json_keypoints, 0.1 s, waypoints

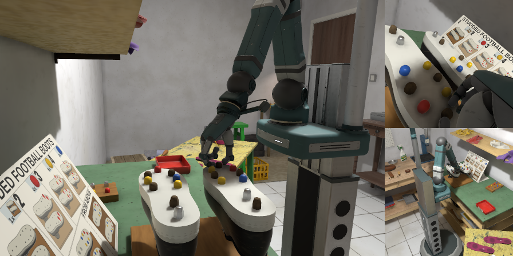R 411 253 181, -5 13 -99, 92 38 0, 12, tips 17 28 107, 17 66 108, 6 44 74. Base. Camera 638 882 409, -24 -95 -19, -97 24 1
{"arm": {"points": [417.7, 237.5, 299.4, 396.6, 246.7, 180.5, 426.4, 259.0, 180.6], "thumb": [17.5, 27.6, 106.6], "index": [17.3, 66.2, 107.7], "middle": [6.2, 43.6, 74.0]}, "base": [0.0, 0.0, 0.000]}

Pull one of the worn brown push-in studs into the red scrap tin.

{"arm": {"points": [417.3, 238.3, 294.3, 397.3, 246.8, 175.3, 425.8, 258.8, 175.4], "thumb": [17.4, 30.1, 106.6], "index": [17.8, 63.8, 107.8], "middle": [6.2, 43.6, 74.2]}, "base": [0.0, 0.0, 0.001]}
